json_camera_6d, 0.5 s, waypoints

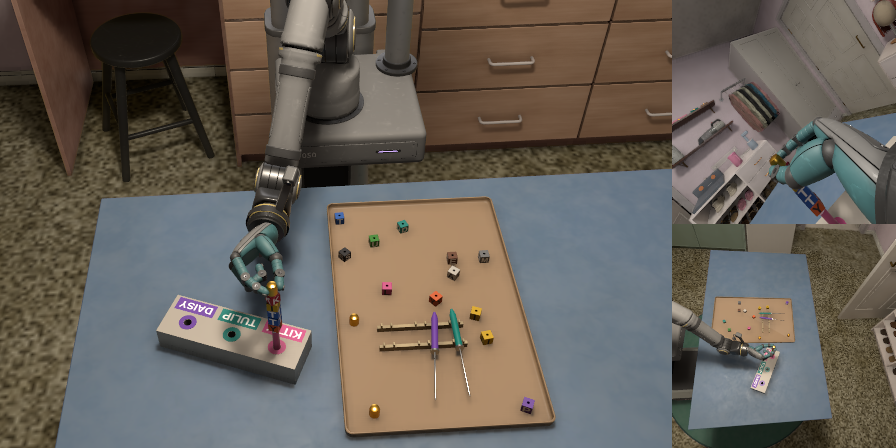R -89 86 1087, 50 65 -58, -87 35 -36, 3, tips 12 29 104, 13 51 105, 6 37 57. Base. Camera 1852, 0 -70 -71
{"arm": {"position": [-0.089, 0.086, 1.087], "rotation": [0.033, -0.679, -0.734, -0.866, 0.347, -0.359], "gripper": 0.003, "thumb": [0.012, 0.029, 0.104], "index": [0.013, 0.051, 0.105], "middle": [0.006, 0.037, 0.057]}, "base": [0.000, 0.000, 0.000]}

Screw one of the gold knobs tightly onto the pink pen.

{"arm": {"position": [-0.085, 0.085, 1.088], "rotation": [-0.013, -0.673, -0.739, -0.929, -0.265, 0.258], "gripper": 0.000, "thumb": [0.014, 0.038, 0.102], "index": [0.015, 0.041, 0.102], "middle": [0.006, 0.037, 0.054]}, "base": [0.000, 0.000, 0.000]}
